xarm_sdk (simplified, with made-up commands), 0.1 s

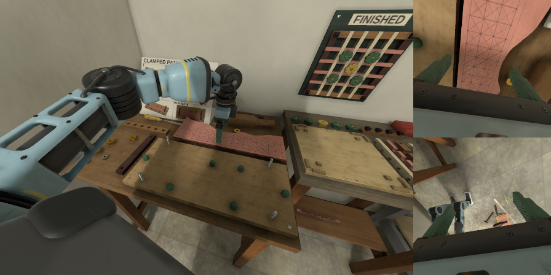R 379 -399 955, 0 1 -100, 1 -100 -1, 110. L 636 196 875, -1 0 -100, 98 19 -1, 110. Base. Head 29 41. Camera 216 40 1227, 66 36 -66, 48 -88 0
right.set_servo_cartesian([379.2, -399.1, 954.9, -179.7, -0.1, 0.6])
right.set_gripper_position(850)
left.set_servo_cartesian([635.7, 195.7, 875.3, -179.6, -0.1, 101.1])
left.set_gripper_position(849)
base.move(0.0, 0.0, 0.0)
head.move(28.5, 41.3)

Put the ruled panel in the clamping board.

right.set_servo_cartesian([378.9, -399.1, 954.7, -179.7, -0.1, 0.6])
left.set_servo_cartesian([635.2, 194.1, 875.6, -179.9, -0.7, 101.1])
base.move(0.0, 0.1, 0.0)
